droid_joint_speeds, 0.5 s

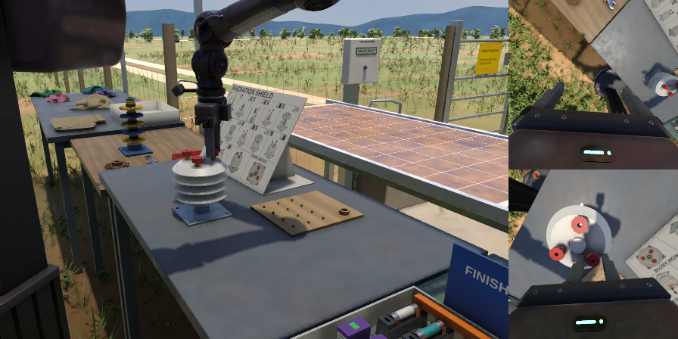R joints 84 45 -106 115 -73 -13 62, 383 -162 163, 0 0 -100, 99 11 0, 33. L joints -26 136 32 105 -75 38 133, 461 317 443, 0 0 -100, 0 -100 0, 110. Torso joints 914. Base. Camera -511 -593 440, 89 32 -32, 34 -94 0

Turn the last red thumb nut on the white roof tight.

[0.18, 0.06, -0.03, 0.06, -0.03, 0.15, 0.16, 0.70, 0.00, 0.00, 0.00, 0.00, 0.00, 0.00, 0.00, 0.00, -0.002, 0.000, 0.000, 0.000]
